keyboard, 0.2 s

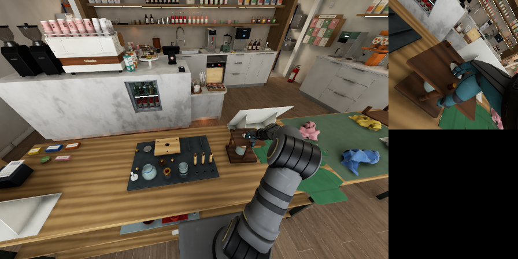R 341 584 549, -1 100 3, -5 -3 100, 68, tips 13 -1 105, 20 80 106, 5 80 106. Base. Head -9 41. Camera 1571, 0 66 75, 100 0 0

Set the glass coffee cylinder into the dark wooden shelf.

> a10 r18 s2 q2
